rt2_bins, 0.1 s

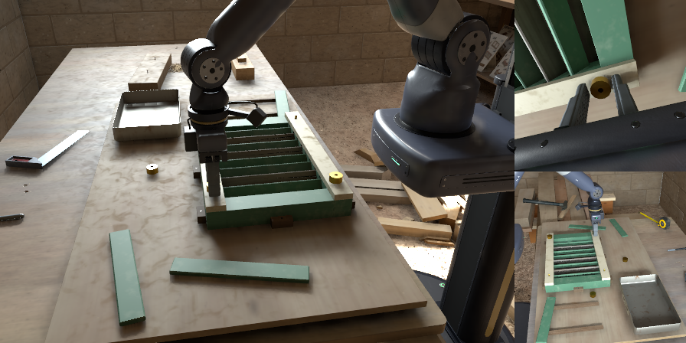R 540 110 96, -1 0 -100, -3 100 0, 33. Base. Camera 564 835 520, -13 -87 -48, -99 15 0

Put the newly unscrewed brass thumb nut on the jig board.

0 128 128 128 128 128 96 178 128 128 128
